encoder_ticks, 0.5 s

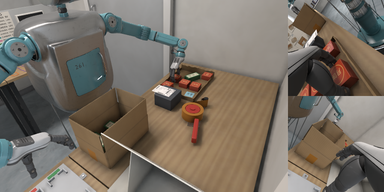R joints 28 70 -11 90 118 -89 -73, 404 -390 205, 1 19 -98, 14 97 19, 96, tips 15 -12 123, 21 106 124, 4 106 125. L joints 16 67 -17 67 109 -82 -116, 370 506 30, 14 0 -99, 1 100 0, 64, tips 15 -7 124, 21 -86 125, 4 -86 125. Torso joints 325. Base. Camera 842 -489 645, -50 65 -57, 82 57 -6
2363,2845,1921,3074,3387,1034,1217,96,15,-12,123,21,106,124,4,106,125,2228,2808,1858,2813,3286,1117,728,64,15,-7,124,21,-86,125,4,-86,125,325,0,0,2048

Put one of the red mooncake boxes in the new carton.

2363,2845,1921,3074,3387,1034,1217,96,15,-13,123,21,106,124,4,106,125,2228,2809,1858,2813,3286,1117,728,53,15,-13,124,21,-81,125,4,-81,125,325,0,0,2048
